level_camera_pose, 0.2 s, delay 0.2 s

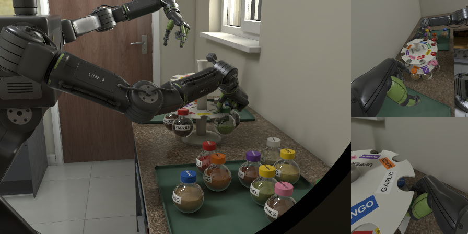R 179 347 1245, -27 82 50, 88 0 48, 22, tips 16 19 124, 16 68 126, 6 45 63, -10 43 56, -22 42 51. L -7 150 1540, -22 94 -26, -76 0 66, 48, tips 15 -4 124, 15 -89 126, 7 -43 74, -10 -40 66, -22 -39 59. Base. Camera 489, 0 29 96, 100 0 0
R545587561473582550588500548022t500500500i500500500m500500500r500500500l500500500 L498538635478594474424500566048t500500500i500500500m500500500r500500500l500500500 B500500500

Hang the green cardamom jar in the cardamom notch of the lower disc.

R546587563473583550588499548007t502522495i503479494r500499500l501499501 L498537635478594474424500566047t500501500i500499500m500500499l501500499
